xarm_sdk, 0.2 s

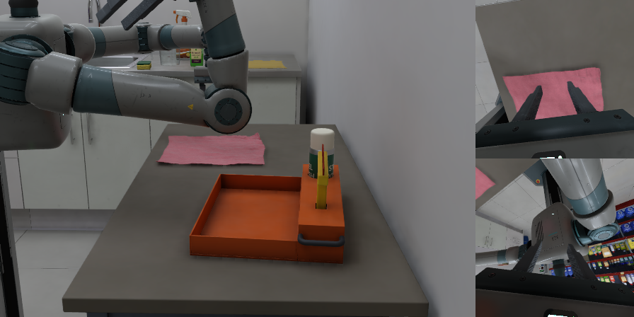R 270 -141 416, -68 40 -61, -65 -71 26, 64. L 538 345 71, 0 0 -100, 99 -15 0, 64. Base. Camera 344 -1472 504, 14 95 -30, 99 -14 0
right.set_servo_cartesian([270.4, -141.2, 415.7, 156.7, 48.6, -60.5])
right.set_gripper_position(425)
left.set_servo_cartesian([538.3, 345.0, 71.2, 179.9, -0.2, 81.2])
left.set_gripper_position(422)
base.move(0.0, 0.0, 0.0)

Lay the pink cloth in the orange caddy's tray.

right.set_servo_cartesian([304.8, -71.4, 389.1, 156.3, 41.4, -69.8])
left.set_servo_cartesian([538.3, 345.6, 71.1, 180.0, -0.2, 81.3])
base.move(-0.1, 0.0, 0.0)
